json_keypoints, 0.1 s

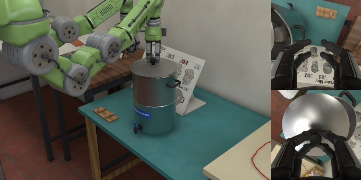R 617 -9 365, 0 0 -100, 64 77 0, 1, tips 20 -8 145, 18 9 146, -18 6 145, -18 -6 146. L 612 198 341, 0 0 -100, -29 96 0, 22, tips 18 19 146, 18 -19 147, -18 -19 146, -18 19 146. Base. Camera -88 -1033 886, 45 76 -47, 85 -53 -3
{"right": {"points": [617.0, -8.9, 485.0, 610.6, -16.9, 365.0, 624.2, -0.4, 365.1], "thumb": [20.0, -8.0, 145.4], "index": [18.4, 9.4, 146.4], "middle": [-18.4, 5.8, 144.9], "ring": [-18.4, -6.3, 145.9]}, "left": {"points": [612.4, 198.0, 461.4, 606.2, 217.7, 341.4, 618.4, 177.8, 341.4], "thumb": [18.2, 18.9, 146.3], "index": [18.4, -18.8, 146.7], "middle": [-18.4, -19.2, 146.0], "ring": [-18.4, 19.1, 146.1]}, "base": [0.0, 0.0, 0.000]}

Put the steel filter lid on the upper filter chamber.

{"right": {"points": [629.4, 4.6, 484.1, 622.4, -3.7, 364.2, 635.1, 11.7, 364.0], "thumb": [18.6, 4.1, 139.5], "index": [18.4, -13.9, 134.5], "middle": [-18.4, -12.9, 135.0], "ring": [-18.4, 16.0, 134.1]}, "left": {"points": [612.4, 198.2, 461.1, 606.3, 217.7, 341.1, 618.4, 178.2, 341.2], "thumb": [18.2, 18.5, 146.4], "index": [18.4, -19.1, 146.4], "middle": [-18.4, -20.0, 145.9], "ring": [-18.4, 18.4, 145.9]}, "base": [0.0, -0.2, 0.000]}
